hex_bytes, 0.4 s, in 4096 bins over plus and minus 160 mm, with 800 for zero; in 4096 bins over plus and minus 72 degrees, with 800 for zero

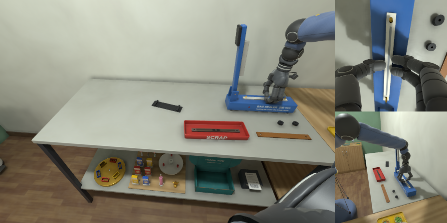R 555 521 707, 0 100 0, -8 0 -100, 10, tips 0 -23 160, 15 10 162, -15 9 161. Camera 590, 0 65 76, 100 1 0

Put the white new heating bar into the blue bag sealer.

7FB8067FC800800800E2080075283B8008758088008DA84F
